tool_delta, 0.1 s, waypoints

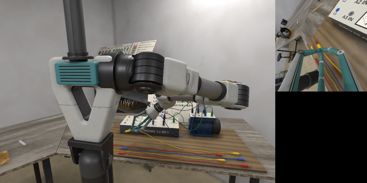R -45 444 954, -74 66 12, 67 74 0, 0, tips 0 -2 200, 4 4 201, -5 4 201. Base. Camera 1461, -1 21 98, 100 3 0

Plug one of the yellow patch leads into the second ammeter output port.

R537490459490494469561t500532484i460475475m540476475 B500499500
